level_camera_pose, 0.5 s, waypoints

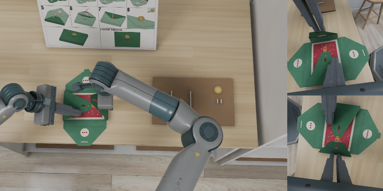R -122 1286 342, -4 100 -4, -1 4 100, 9. L -235 1306 308, 59 80 0, -1 1 -100, 0. Base. Camera 1335, 0 96 27, 100 0 0
R470821336496600496499504600009 L441826327559580500499501400000 B500500500

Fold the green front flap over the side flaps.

R450823347500594466500534594042 L441829327558581500499500400000
